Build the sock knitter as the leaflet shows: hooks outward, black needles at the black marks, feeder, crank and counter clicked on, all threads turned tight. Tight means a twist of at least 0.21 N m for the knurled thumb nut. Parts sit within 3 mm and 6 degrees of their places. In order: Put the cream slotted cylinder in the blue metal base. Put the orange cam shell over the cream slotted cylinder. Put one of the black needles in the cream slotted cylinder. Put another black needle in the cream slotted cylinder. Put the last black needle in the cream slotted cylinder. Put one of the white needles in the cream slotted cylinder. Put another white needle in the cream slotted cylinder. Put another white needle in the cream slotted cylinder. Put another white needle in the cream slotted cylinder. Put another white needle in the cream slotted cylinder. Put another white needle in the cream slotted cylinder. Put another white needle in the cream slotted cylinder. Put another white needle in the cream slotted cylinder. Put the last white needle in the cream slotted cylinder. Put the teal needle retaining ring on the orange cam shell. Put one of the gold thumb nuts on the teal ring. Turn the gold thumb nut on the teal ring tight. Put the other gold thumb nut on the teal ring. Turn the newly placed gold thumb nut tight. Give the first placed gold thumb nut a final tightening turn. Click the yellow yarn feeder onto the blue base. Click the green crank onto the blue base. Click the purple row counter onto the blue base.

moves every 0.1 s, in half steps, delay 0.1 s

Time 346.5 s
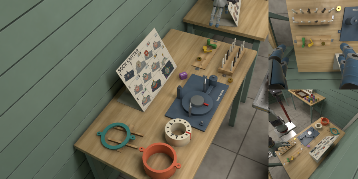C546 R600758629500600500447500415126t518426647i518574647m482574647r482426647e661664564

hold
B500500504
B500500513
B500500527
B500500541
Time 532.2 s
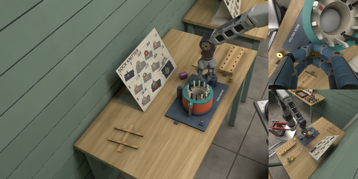C546 R570799549500600501400500502000t520496646i518506646m482504645r482494645e637678514

R502500499500618500500
R502500499500618500500
R502500499500620500500
R500500500500620500500
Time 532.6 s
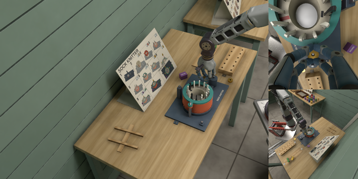C546 R571799549500600501434499575000t520496646i518506646m482504645r482494645e637678514

R500500500500620500500
R499498498502620499500
R499498498502618499500
R499500498500618500500
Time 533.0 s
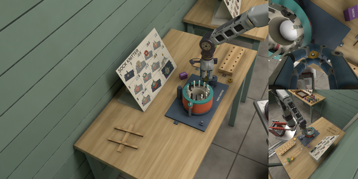C546 R571799549500600500512500599000t520496646i518506646m482504645r482494645e636678514

R500498500501618502500
R500498500500620500500
R499498498500620500500
R497498500500618500500
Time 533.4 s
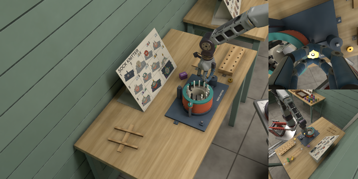C546 R571799549500600500581500558000t520496646i518506646m482504645r482494645e636678514

R498498501500618500500
R498498501500612500500
R498498501500574500500
hold
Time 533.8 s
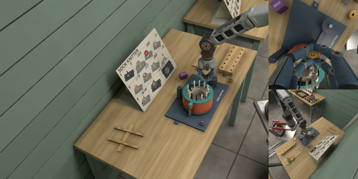C546 R571799549500600500596500473000t520496646i518506646m482504645r482494645e636678514

hold
hold
Rt499507496i500487494m500489494r500509495
R498498501500494500500t499500499i500496498m500498498r500502499
R500494500500486500500t499492500i500506500m500508500r500493501
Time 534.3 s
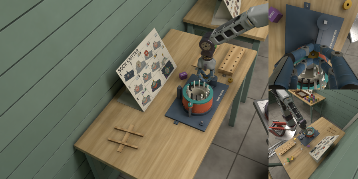C546 R571799549500600500595500468000t520496646i518506646m482504645r482494645e636678514

R500488500500472500500t499489501i500509501m500512501r500491502
R498484501500438500500t498489501i500509500m500512501r500490501
R500484500500404500500t499492501i500508500m500510501r500493501
R500492500500386500500t500498500i500503500m500504501r500497500
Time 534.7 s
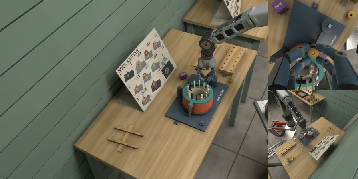C546 R570797549501600500600499498015t518484647i518515647m482515646r482485646e637678514

R500496500500382500500t500501500m500500501r500500501
R500500500499380498500i500499500m500498500r500501500
R500500500499380498500
R500500500500380500500i500499500
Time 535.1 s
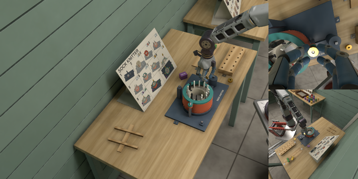C546 R571796549501600501569499573017t518484647i518517647m482516647r482484647e638678513

R500500500498380501500
R501500502498380501500
R501502502499382498500
R500500500500382500500
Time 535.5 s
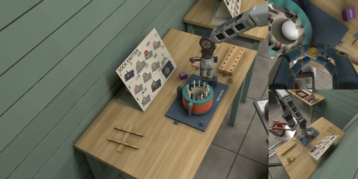C546 R571797549500600500492500600016t518484647i518516647m482516647r482484647e638678513

R499500498500380500500
R500498500500380500500
R500500500500380500500
R500500500500380500500
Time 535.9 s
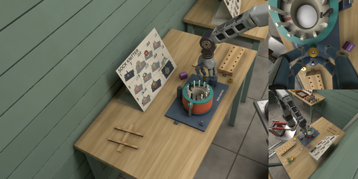C546 R571796549500600501421499561016t518484647i518516647m482516647r482484647e638678513

R500500500499380498500
R500500500499382498500
R500500500500382500500
R500500500500380500500
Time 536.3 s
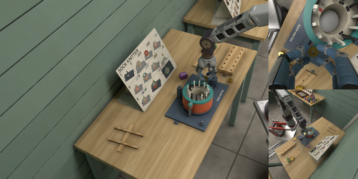C546 R571796549500600500402500482016t518484647i518516647m482516647r482484647e638678513

R500500500500380500500
R500500500500380500500
R500500500500380500500
R500500500500380500500
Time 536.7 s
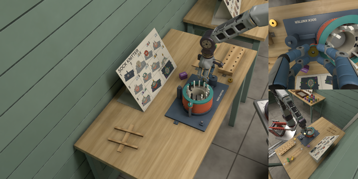C546 R571796549499600500448500415016t518484647i518516647m482516647r482484647e638678513

R500502500500382500500
R500504500500382500500
R500510500502380499500
R500514500502380499500
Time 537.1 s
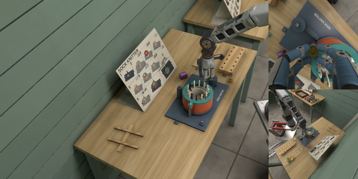C546 R570797549499600500528500404016t518484647i518516647m482516647r482484647e638678514

R500514500500388500500
R500508500499428498500
R500502500500470500500
hold
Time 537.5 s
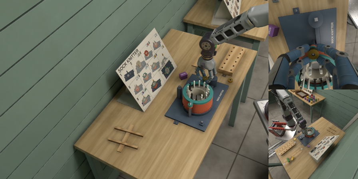C546 R570799549500600500580500439016t518484647i518516647m482516647r482484647e636678514

hold
hold
R500500500500502500500t500504500i500497500m500497500r500504500
R500500500500504500500t500505500i500495500m500495500r500505500
R500500500500508500500t500505500r500505500
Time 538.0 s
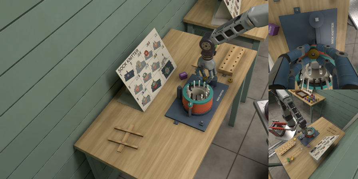C546 R570799549500600500580500440013t518486647i518515647m482515647r482486647e637678514

R500500500500510500500t500505500i500495500m500495500r500505500
R500500500500518500500t500501500i500495500m500495500r500506500
R500500500500530500500t500501500i500499500m500499500r500501500
R502502499500564500500t500505497i500494497m500494497r500506497
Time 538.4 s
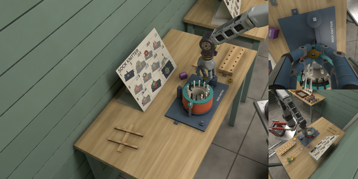C546 R570799549500600500573500432006t518489647i518511647m482511647r482490647e637678514

R502502499500596500500t500510495i500490495m500488494r500510494
R500500500500614500500t500509496i500491496m500489495r500510495
R500500500500618500500t500508497i500491496m500489495r500510495
R500498500500618500500t500507497i500491495m500490495r500511495
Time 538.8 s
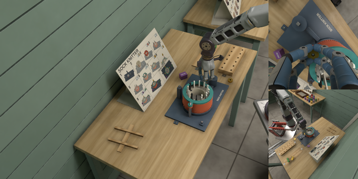C546 R571799549500600500516500401000t519493645i518507645m482507645r482493645e637678514

R500498500500618500500t500508497i500489495m500488495r500512495
R500498500500620500500
R500498500501620502500
R500498500501618502500t499508497i500489495
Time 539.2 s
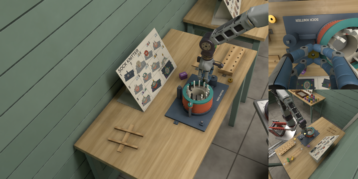C546 R570800549500600500430500429000t519494645i518507645m482506645r482494645e636678514

R500498500500618500500
R500498500500618500500i500488495m500488495r500513494
R500500500500620500500
R500498500501620502500
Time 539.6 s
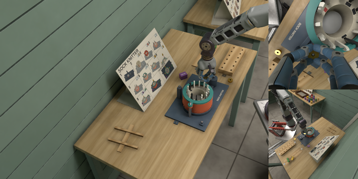C546 R570800549500600501400500493000t519495645i518506645m482506645r482494646e636678514

R500498500500618500500
R502500499500618500500
R500500500500618500500
R502498499501620502500
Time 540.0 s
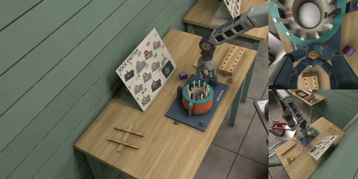C546 R570800549500600501428500569000t519495645i518506645m482507645r482494646e636678514

R500498500501620502500
R500500500500618500500
R500500500500618500500t499508496i500488494m500487494r500513494
R500500500500618500500
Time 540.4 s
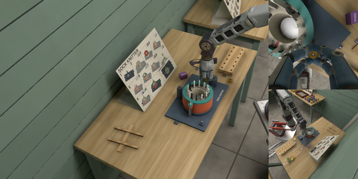C546 R570800549500600500502500600000t519495645i518506645m482507646r482494646e636678514

R502498499501618502500
R500500500500620500500
R500500500500620500500
R500500500500618500500
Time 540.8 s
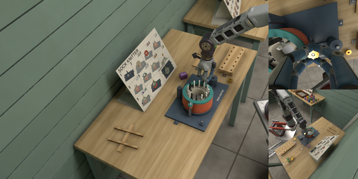C546 R571800549500600500575500566000t519496645i518505645m482506646r482494646e636678514

R500498500501618502500
R500498500500620500500
R500500500500612500500
R500500500500572500500
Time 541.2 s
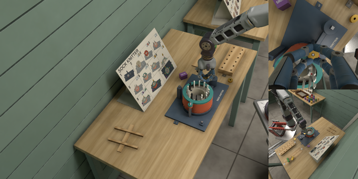C546 R571800549500600499599500489000t519496645i518505645m482506646r482494646e636678515

R500498500500530500500
Rt499504498i500493497m500492496r500509496
hold
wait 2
R500500500502498499500
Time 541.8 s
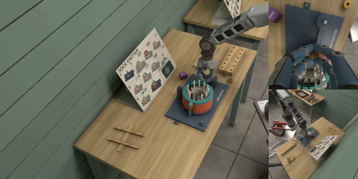C546 R571800549500600499594500467000t519495645i518506645m482507645r482494646e636678515

R500498500502494499500t499501499i500496498m500495498r500505497
R500494500500488500500t499494500i500504500m500503500r500497499
R500488500500474500500t499490501i500509501m500508501r500492501
R500484500500440500500t499490501i500509501m500509501r500491501
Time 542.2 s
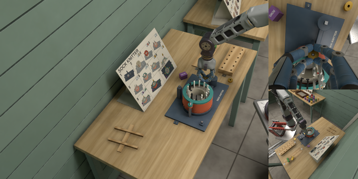C546 R571799549500600500597500476003t519490645i518509646m482509646r482490646e637678514

R500484500500404500500t500492501i500508501m500509501r500492501
R500492500500384500500t500497501i500504501m500505501r500496501
R500496500500380500500i500501500m500501500r500499500
R500500500500380500500t500501500r500501500
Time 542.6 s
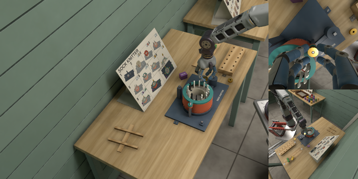C546 R571797549500600500593500538018t518483647i518516647m482517647r482483647e638678514

R500500500499382498500
R500500500499382498500
R500500500500380500500
R500500500500380500500
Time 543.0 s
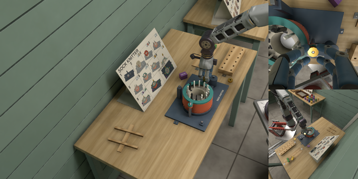C546 R571797549501600501534499594016t518484647i518516647m482516647r482484647e638678514

R500500500500380500500
R500500500499380498500
R500500500499380498500
R500500500500382500500
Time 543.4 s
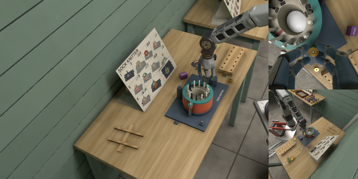C546 R571797549500600501453499588016t518484647i518516647m482516647r482484647e638678513

R500500500500382500500
R500500500500380500500
R500502500499380498500
R500500500499380498500
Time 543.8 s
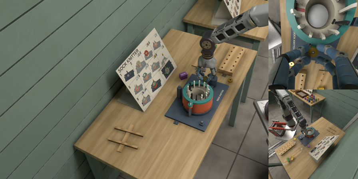C546 R571797549499600501401499514016t518484647i518516647m482516647r482484647e638678513

R500500500499380498500
R500500500500380500500
R500500500500382500500
R500500500500382500500
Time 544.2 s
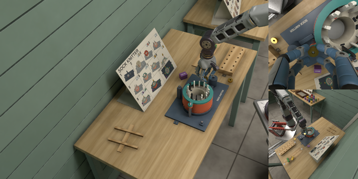C546 R571797549499600501417500444016t518484647i518516647m482516647r482484647e638678513

R500500500500380500500
R500500500500380500500
R500500500499380498500
R500504500499380498500
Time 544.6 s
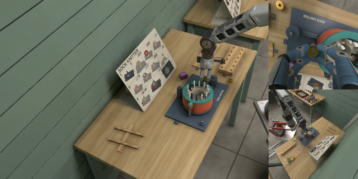C546 R570797549499600500486500401016t518484647i518516647m482516647r482484647e638678513

R500510500500380500500
R500514500500382500500
R500512500500388500500
R500508500500426500500
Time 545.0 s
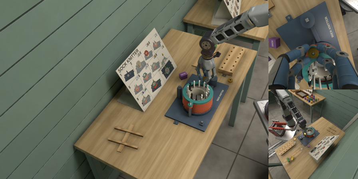C546 R570799549500600500571500429016t518484647i518516647m482516647r482484647e636678514

hold
hold
hold
R500500500500502500500t500504500i500497500m500497500r500504500
R500500500500504500500t500505500i500495500m500495500r500506500
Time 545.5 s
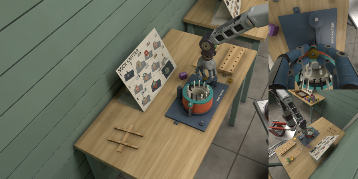C546 R571799549500600500579500439016t518484647i518516647m482516647r482484647e636678514

R500500500500506500500t500505500
R500500500500510500500t500505500i500495500m500495500r500506500
R500500500500518500500t500505500i500495500m500495500r500501499
R500502500500532500500t500500499i500499500m500495500
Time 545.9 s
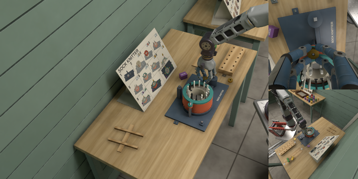C546 R570799549500600500576500435006t518489647i518512647m482511647r482489647e636678514

R502502499500564500500t500503498i500496498m500496498r500506498
R500502500500596500500t500507497i500491496m500491496r500512496
R500500500500614500500t500511496i500488494m500488494r500515494
R500500500500618500500t500511495i500488494m500486493r500515493
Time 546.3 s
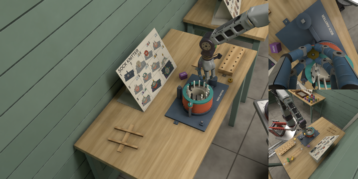C546 R570800549500600500535500406003t519490646i518509646m482510647r482492646e636678514

R500500500500618500500i500488495r500513494
R500498500500618500500t500508496i500488495m500488494r500513494
R500498500500618500500
R500498500500618500500
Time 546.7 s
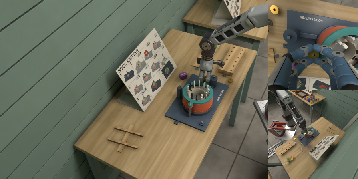C546 R571800549499600500455500411000t519494645i518506645m482507645r482494645e636678515

R500498500500620500500
R500498500500620500500
R500498500500618500500
R500498500500618500500
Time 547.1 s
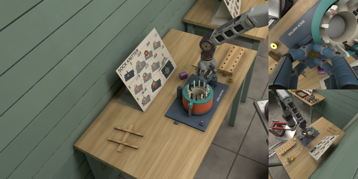C546 R571800549499600500404500474000t519494645i518506645m482507645r482494645e636678514

R500498500500618500500
R500498500503618500500
R500498500503620500500
R500498500500620500500
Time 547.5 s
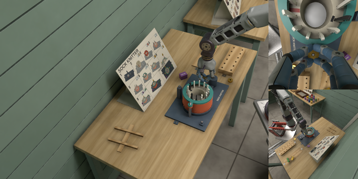C546 R571800549500600501421499562000t519494645i518506645m482507645r482494645e636678514

R500498500498618501500
R500498500500618500500
R500498500501618502500
R500498500500618500500
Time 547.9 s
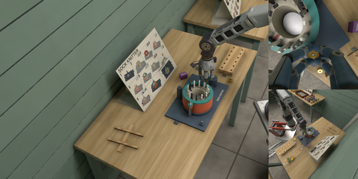C546 R571800549500600500482500598000t519494645i518506645m482507645r482494645e636678514

R500498500500620500500
R500498500500620500500
R500498500503618500500
R500498500500618500500
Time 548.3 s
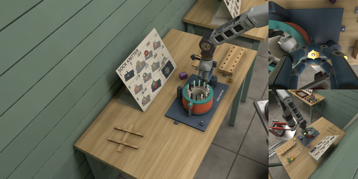C546 R571800549500600500561500579000t519494645i518506645m482507645r482494645e636678515

R500498500500618500500
R500498500500620500500
R500498500500618500500
R500498500500612500500
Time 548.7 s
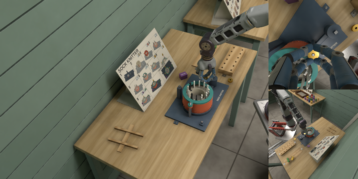C546 R571800549500600500600500499000t519494645i518506645m482507645r482494645e636678515

R500498500500572500500
R500498500500530500500
hold
hold
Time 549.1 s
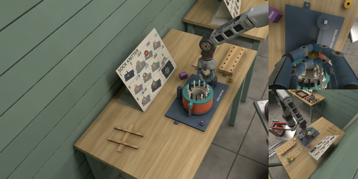C546 R571800549500600500594500467000t519494645i518506645m482507645r482494645e636678515

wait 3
R500496500
hold
hold
R500496500500498500500m500488495
R500496500500496500500t499504498i500494496m500493496r500507496
R500492500500488500500t499496501i500502500m500502500r500498500
R500486500500474500500t499491501i500509501m500508501r500491501
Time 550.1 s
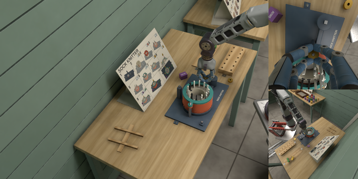C546 R571800549500600500595500468000t519494645i518506645m482507645r482494646e636678515

R500482500500440500500t499490502i500509502m500509502r500490501
R500484500500404500500t500492501i500508501m500509501r500491500
R502492499500384500500i500504500m500505500r500496500
R500496500500380500500t501500500i500501500m500501500r500499500
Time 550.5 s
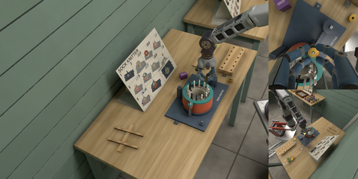C546 R570797549500600500600500507015t518484647i518515647m482515647r482485647e637678514

R500500500500382500500t500501500r500501500
R500500500500382500500
R500500500500380500500
R500500500500380500500
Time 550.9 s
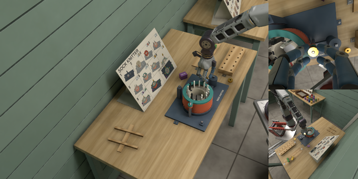C546 R571797549500600500562500579017t519484647i518516647m482516647r482484646e638678514

R500500500500380500500
R500500500500380500500
R500500500500380500500
R500500500499382498500
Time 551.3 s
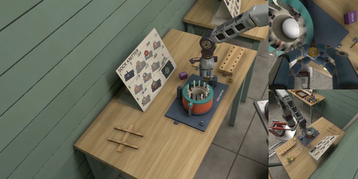C546 R570797549500600501482499598016t519484647i518516647m482516647r482484646e638678513

R500500500499382498500
R500500500500380500500
R500500500500380500500
R500500500500380500500
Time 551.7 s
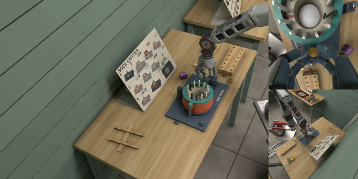C546 R570797549500600501415500553016t519484647i518516647m482516647r482484646e638678513

R500502500500380500500
R503500500500380500500
R500500500500382500500
R500500500500382500500
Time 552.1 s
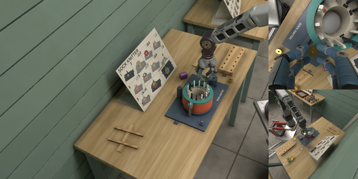C546 R571797549499600501404499472016t519484647i518516647m482516647r482484646e638678513

R500500500500380500500
R500500500500380497500
R500500500500380497500
R500500500500380500500
